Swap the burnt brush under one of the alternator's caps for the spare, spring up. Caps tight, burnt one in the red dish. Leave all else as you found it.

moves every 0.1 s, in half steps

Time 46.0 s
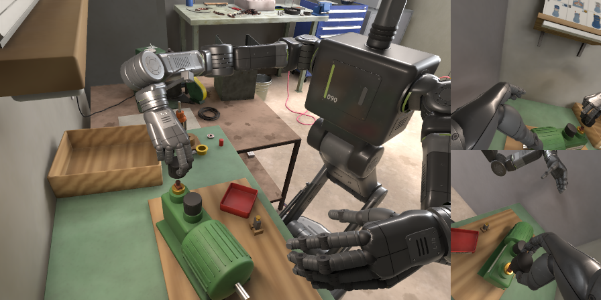C537 R477607377500600500560500420036t515521624i524572626m506572625r490543556l478541551e498572459 L537581311436558551571520567096t515512623i521394624m504394625r487393622l472396602e621619337

hold
R503498503498502501500
R518500497494508500500
R539502490487514501500e481518549
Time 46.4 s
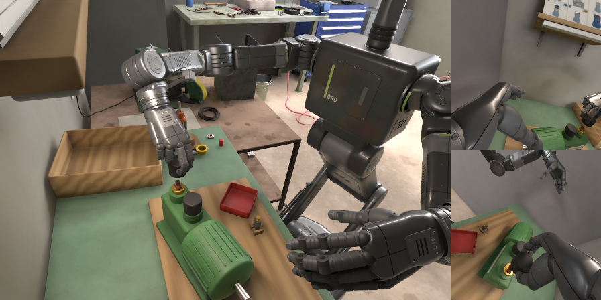C537 R478607376500600499559499419036t515521624i524572626m506572625r490543556l478541551e497573460 L537581311436558551571520567096t515512623i521394624m504394625r487393622l472396602e621619337

R561506486480522499500
R573508483478528498500t502519495i499489497
R580508480476532499500t502522495i499488497m500491498
R583508477474532500500t502519495i499489497m500492498
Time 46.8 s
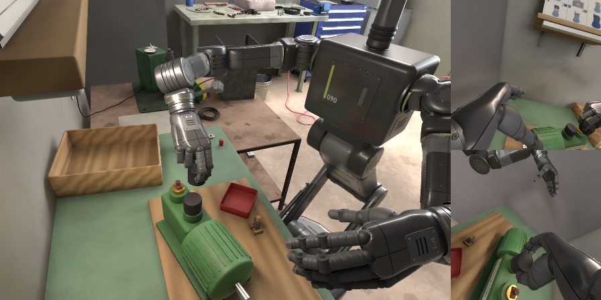C537 R491609371498599485543488411036t515521624i524572626m506572625r490543556l478541551e493579473 L537581311436558551571520567096t515512623i521394624m504394625r487393622l472396602e621619337

R583508477474530500500t502522494i498488497m500491497
R584510479476530499500
R584510479475532497500i498487497m500490497
R586512478475532497500t503526492i498485496m500489496
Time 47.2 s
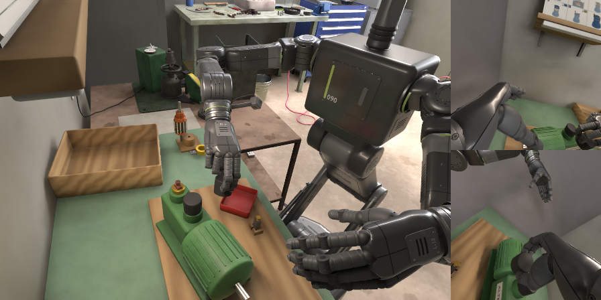C537 R505611367494596472526474407036t515521624i524572626m506572625r490543556l478541551e492582479 L537581311436558551571520567096t515512623i521394624m504394625r487393622l472396602e620619337

R587520475480532498500t503529491i498484496m500487496
R584530474485534495500
R581548471493536494500
R571560473501538491500t502528492
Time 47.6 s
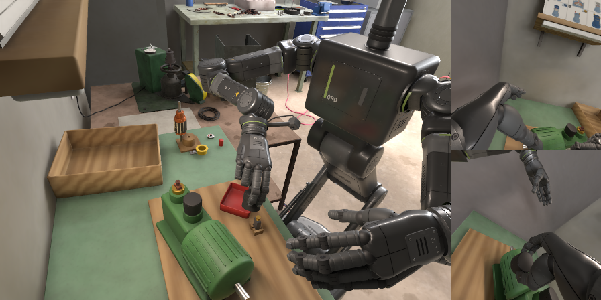C537 R524618360488592462501462407035t515522624i525572626m505572625r490543556l478541551e496593472 L537581311436558551571520567096t515512623i521394624m504394625r487393622l472396602e620619337

R556574477513534488500t502527492m500488496
R541580483523528486500t502525493i497485496m501489496e537538437
R531584487527524487500t502524493i498486496e535524443
R528584489528522484500t502523494m500490497
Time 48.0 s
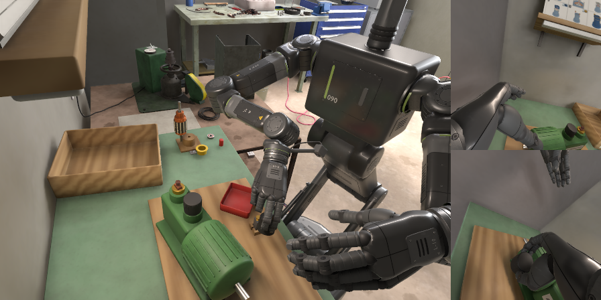C537 R533634356489597477479475406036t515521624i524572626m506572625r490543556l478541551e503602459 L537581311436558551571520567096t515512623i521394624m504394625r487393622l472396602e620619337

R526584489528522484500i498487497
R523580488528520484500
R520566492523516488500
R515546494516512491500
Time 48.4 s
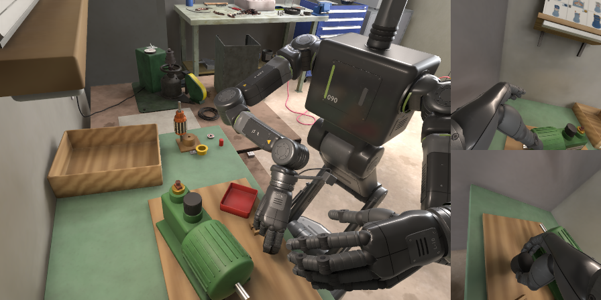C537 R538649354497600495465494406036t515521624i524572625m506572625r490543556l478541551e511607450 L537581311436558551571520567096t515512623i521394624m504394625r487393622l472396602e620619337

R508524499t502525493i498486496
R503506501502504499500
Rt502526492i498485496m500489496
R499496503500500500500
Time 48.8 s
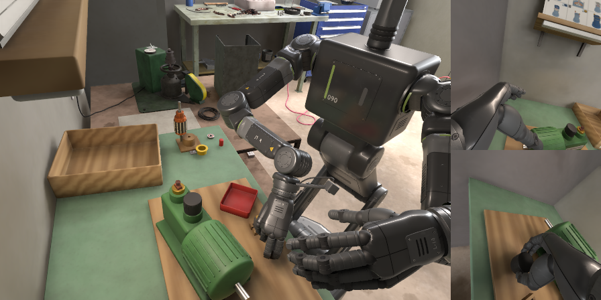C537 R540654354500600500461500408036t515521624i524572625m506572625r490543556l478541551e513609448 L537581311436558551571520567096t515512623i521394624m504394625r487393622l472396602e620619337

Rt502528492m500488496
hold
R501500502
R502504504
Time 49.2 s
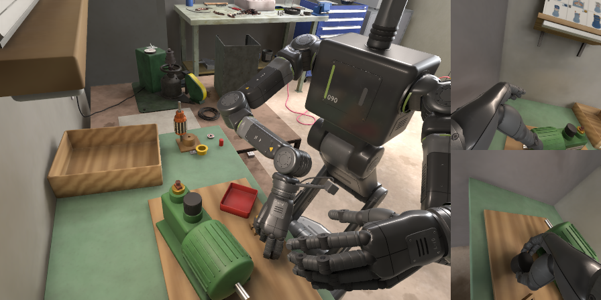C537 R540654354500600500461500408035t515521624i524572625m505572625r490543556l478541551e513609448 L537581311436558551571520567096t515512623i521394624m504394625r487393622l472396602e620619337

R502508504
R499510503
R499510503t502526492
R501510502
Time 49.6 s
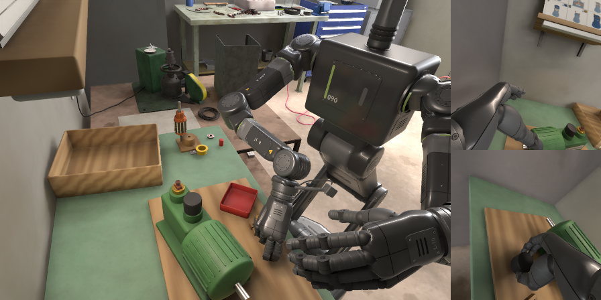C537 R540656354500600500461500408035t515521624i524572625m505572625r490543556l478541551e514610448 L537581311436558551571520567096t515512623i521394624m504394625r487393622l472396602e620619337

R502510504
R502510504e500498500
R499506503
R499496503e502502499
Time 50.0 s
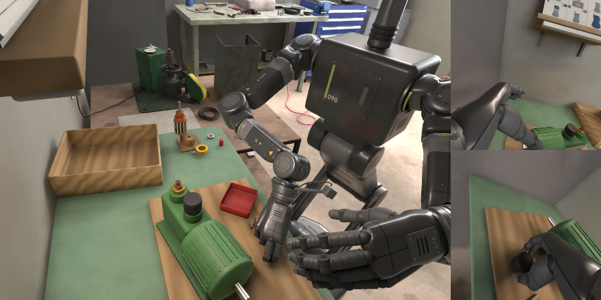C537 R540657354500600500461500408035t515521624i524572625m505572625r490543556l478541551e514610448 L537580311436558551571520567096t515512623i521394624m504394625r487393622l472396602e620619337

hold
hold
hold
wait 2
Rt501515497i499492498m501494498
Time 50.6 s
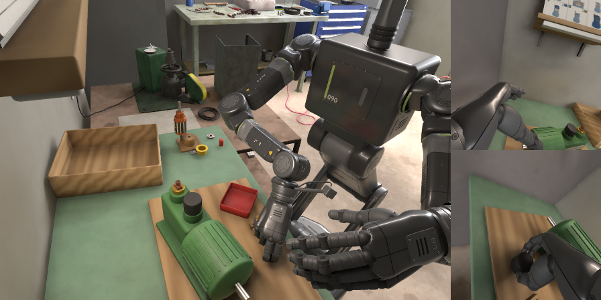C537 R540657354500600500461500408035t515521624i524572625m505572625r490543556l478541551e514610448 L537581311436558551571520567096t515512623i521394624m504394625r487393622l472396602e620619337

Rt500501500i500499500m500499500
Rt500499500i500501500m500501500
Rt500499500i500501500m500501500
Rt500499500i500502500m500502500
Rt500498500i500503500m500503500
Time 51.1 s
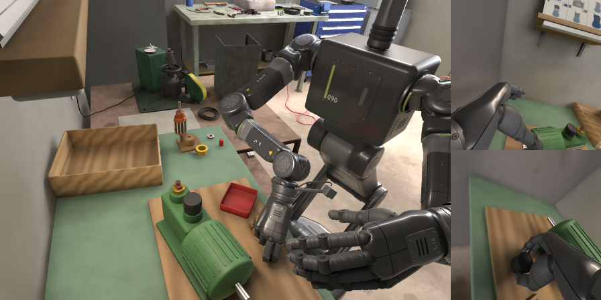C537 R540657354500600500461500408041t515518624i525574625m506574625r490543556l478541551e514610448 L537581311436558551571520567096t515512623i521394624m504394625r487393622l472396602e620619337

Rt500493500i499507500m500507500r500499502l500499502
Rt500495500i499505500r500500504l501498505
Rr500499505l500499504
Ri500501500r500499503
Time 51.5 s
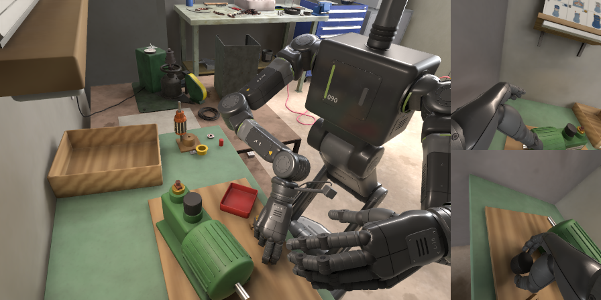C537 R540657354500600500461500408052t515513624i524580625m506580625r490542561l478540555e514610448 L537581311436558551571520567096t515512623i521394624m504394625r487393622l472396602e620619337

R502488504m501500500r500497504l500500502
R502468504
R495446504496502502500t500506500i500495500m500495500r500499504l501499504
R488430507488506503500t500512500i500489500m500489500
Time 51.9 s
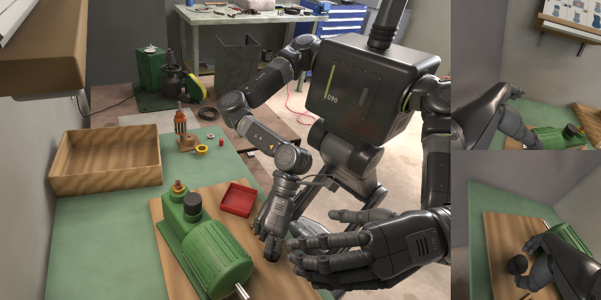C537 R539652354500600499461499408050t515514624i524579625m506579625r490539564l478539558e513608448 L537581311436558551571520567096t515512623i521394624m504394625r487393622l472396602e620619337

R479422513480510504500t500512500i500488500m500488500
R471416518472514505500t500507500i500496500m500493500
R465412521468518507500t501508498i499495499m500496498r500501499l500500499e471486535
R465410521464518508500t500499500i500498500m500498500r500501500l501500500e473486535
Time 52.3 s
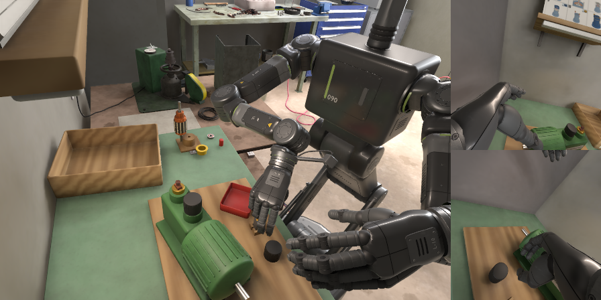C537 R533633356494598479451479415025t516528623i523567625m506567624r490540565l479539559e508606454 L537581311436558551571520567096t515512623i521394624m504394625r487393622l472396602e620619337

R462412522466520507500t500501500m500499500l500500501e477488533
R454414525468520507500t501512497i499494498m500494498r500500499l500500499e479490532
R438420528476522504500t500500501i500499500m500499500r500499500l500500501e477486533
R419438533489524500500t500501500i500499500m500499500l501500500e474478537
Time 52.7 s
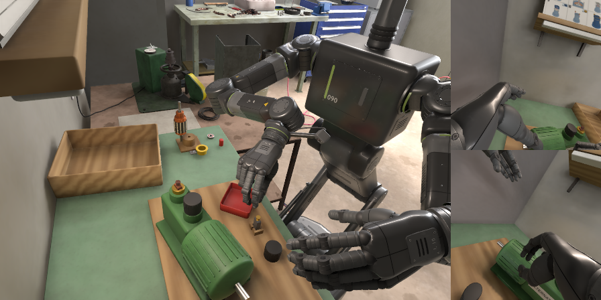C537 R524618360487592462443462427016t516533623i523564624m506564624r490540565l479539559e503603461 L537581311436558551571520567096t515512623i521394624m504394625r487393622l472396602e620619337

R400460536504524494500t500510497i500494499m500495499r500500498l500501498
R392484538519522488500t500501500i500500501m500500501r500501500l500501500
R386498538526520485500t499495501m500502501r500500501l500500501
R388506537530518483500
